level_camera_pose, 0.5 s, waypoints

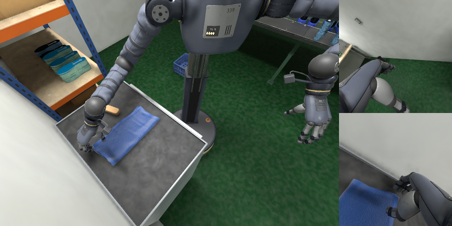R -354 670 263, 4 100 4, -75 5 -65, 48, tips 15 16 124, 21 78 125, 4 78 125, -13 78 122, -27 80 110. L 453 526 269, 0 100 0, -6 0 100, 96, tips 15 12 123, 21 -106 124, 4 -106 125, -13 -107 122, -28 -104 102. Camera 727, -2 84 54, 100 3 0
R411668316504600504425505435048t500500500i500500500m500500500r500500500l500500500 L613631317500600500494500600096t500500500i500500500m500500500r500500500l500500500

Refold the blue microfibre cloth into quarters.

R413672313505600507437509422049i500501500l500502500
